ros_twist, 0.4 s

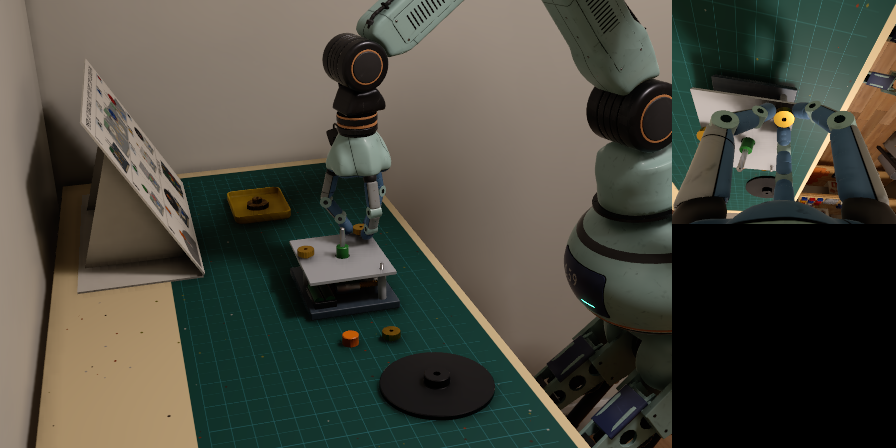R 464 90 77, -1 0 -100, -94 34 1, 23, tips 0 -19 147, 17 10 147, -17 10 147. Base. Camera 779 1306 621, -20 -90 -40, -97 23 -3

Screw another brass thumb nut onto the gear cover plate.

twist: {linear: {x: 0.000, y: 0.000, z: -0.002}, angular: {x: 0.00, y: 0.00, z: 0.58}}
gripper: {position: 0.005}
thumb: {thumb_x: 0.000, thumb_y: 0.022, thumb_z: -0.011}
index: {index_x: -0.027, index_y: -0.017, index_z: -0.016}
middle: {middle_x: 0.025, middle_y: -0.014, middle_z: -0.014}
cmd_vel: {linear: {x: 0.000, y: 0.000}, angular: {z: 0.000}}
